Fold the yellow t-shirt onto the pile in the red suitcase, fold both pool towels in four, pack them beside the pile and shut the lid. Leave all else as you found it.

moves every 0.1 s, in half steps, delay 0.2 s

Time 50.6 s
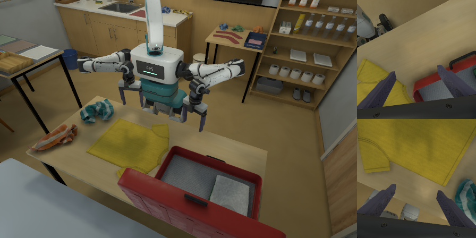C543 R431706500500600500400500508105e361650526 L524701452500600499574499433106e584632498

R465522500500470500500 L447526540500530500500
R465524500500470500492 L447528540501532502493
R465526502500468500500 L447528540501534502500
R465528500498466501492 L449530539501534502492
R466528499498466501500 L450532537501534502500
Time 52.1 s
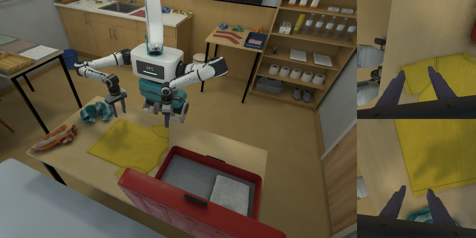C543 R406728500500600500431500427054e345666544 L487726480501600500494500400059e552622476

R489522499500482500500 L480524512500518500495e473518479
R491520498500484500500 L484522511501516502500e479518483
R494518500500484500496 L488522510501516502500e480512487
R494516500500486500500 L490520509500514500500e478508488
R494516500500488500500 L490518509500512500497
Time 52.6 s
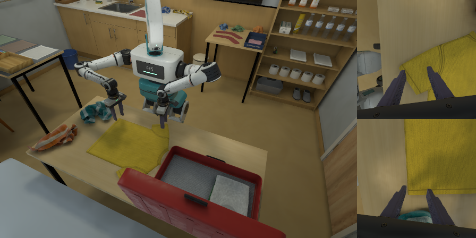C543 R403733500500600500445500417051e344668547 L482732484500600500476500403054e543625470

R496514499500490500500 L489516505500512500500
R496512501500490500497 L493514504500510500500
R496512499500490500500 L495512504500508500500
R498512499500492500500 L495512505500508500500
L497508503
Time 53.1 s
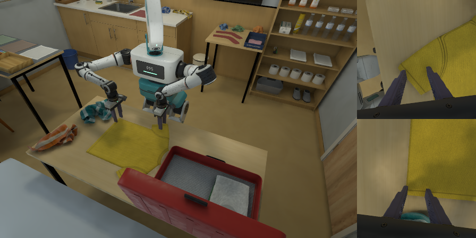C543 R401738500500600500456500410044e343670548 L479738486500600500464500407051e537627468

R500502500500498500500
L500500500
hold
hold
L500502500
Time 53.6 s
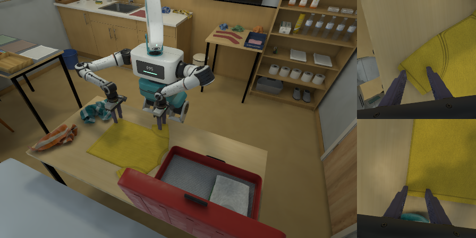C543 R401740500500600500460500408044e343671548 L478740486500600500460500408051e535628467

R500502500 L500504500
R500504500 L500504500
L500504500
R500502500 L500506500
R500502500 L500506500
R500504500 L500504500
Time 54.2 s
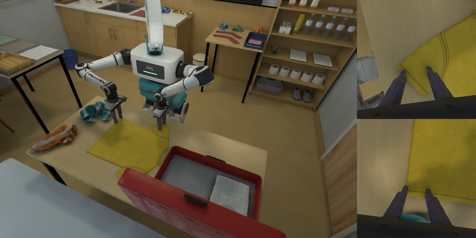C543 R401740500500600500460500408044e343671548 L478741486500600500460500408051e535628467

L500504500
L500506500
R500502500 L500506500
hold
hold
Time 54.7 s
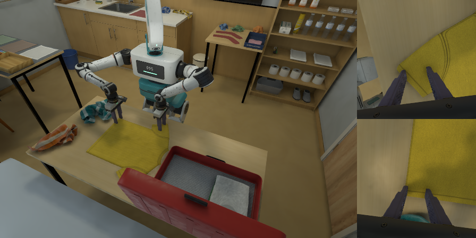C543 R401741500500600500460500408044e343671548 L478742487500600500460500408051e534629466

L500500500500500500497
L500500500500500500509
hold
hold
hold
hold
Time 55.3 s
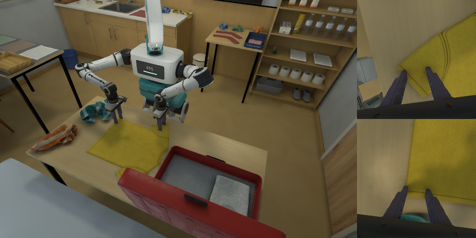C543 R401741500500600500460500408044e343671548 L478742487500600500460500408048e534630466

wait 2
L500502500
R500502500 L500504500
R500504500 L500506500
R500504500 L500508500
R500504500 L502508499
